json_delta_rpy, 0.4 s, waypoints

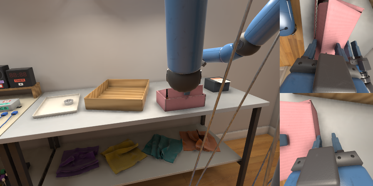R 612 -30 804, 1 57 -82, 100 -1 0, 36. L 475 -14 843, 27 -1 -96, 96 -1 27, 63. Base. Camera -271 395 1121, 92 -21 -34, -23 -97 -3

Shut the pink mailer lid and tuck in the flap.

{"right": {"position": {"x": 0.0, "y": -0.5, "z": -2.2}, "rotation": {"roll": 0.0, "pitch": 0.1, "yaw": -0.2}, "grip": 0.39}, "left": {"position": {"x": -4.6, "y": 0.0, "z": -22.3}, "rotation": {"roll": 0.5, "pitch": 12.4, "yaw": 0.1}, "grip": 0.64}, "base": {"forward": 0.1, "left": 0.1, "turn_left": 0.0}}
